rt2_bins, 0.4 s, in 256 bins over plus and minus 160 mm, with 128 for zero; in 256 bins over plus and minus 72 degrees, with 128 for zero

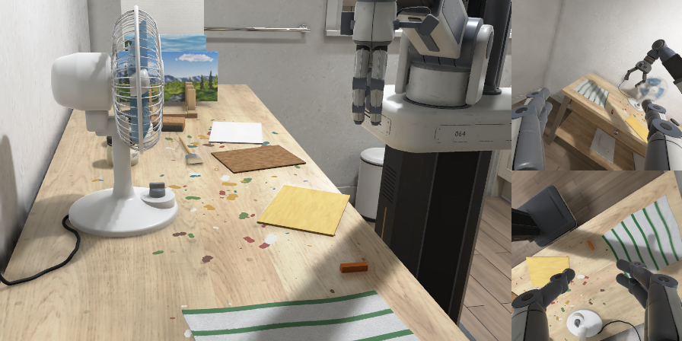R 403 -486 289, 3 4 -100, 89 -45 0, 59, tips 0 -40 146, 12 36 147, -12 36 147. L 551 16 337, 22 -96 -17, -87 -27 41, 126, tips 0 75 145, 12 -74 147, -12 -74 147. Camera 1116 -807 476, -91 20 -36, 20 98 4

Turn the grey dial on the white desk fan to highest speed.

0 80 92 85 137 123 101 150 128 135 128 128 128 128 128 128 128 128 128 128 128 128 128 0 128 128 128 128 128 128 128 128 128
